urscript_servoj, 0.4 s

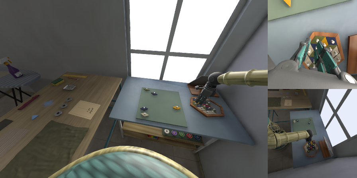R joints 122 29 33 92 123 54 -39, 819 -235 88, 1 1 -100, 97 -23 1, 23. Torso joints 614. Camera 125 36 670, 67 33 -67, 45 -89 0
servoj([2.1337, 0.5038, 0.5747, 1.6050, 2.1544, 0.9348, -0.6862])
rq_move(203)
set_torso([0.614])

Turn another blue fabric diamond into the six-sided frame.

servoj([2.1878, 0.4480, 0.5757, 1.7776, 2.1231, 0.8684, -0.5821])
